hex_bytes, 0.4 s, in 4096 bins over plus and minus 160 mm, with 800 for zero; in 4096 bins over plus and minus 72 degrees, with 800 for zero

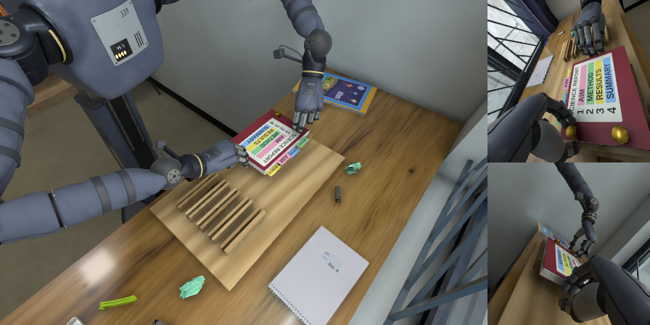R -41 584 470, 40 87 30, 69 -50 52, 8, tips 15 35 124, 21 58 125, 4 59 125, -12 59 122, -28 61 109. L 152 560 594, -1 100 1, 21 -1 98, 24, tips 15 -27 124, 24 -66 125, 6 -66 125, -10 -40 63, -21 -39 58. Camera 630, -2 78 62, 100 3 0

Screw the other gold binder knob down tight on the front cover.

800801800800800800EA38008008008008008008008008008008008008008008008057FB7FC8017FD57BBED80080080080080080080080080080080182280380180C
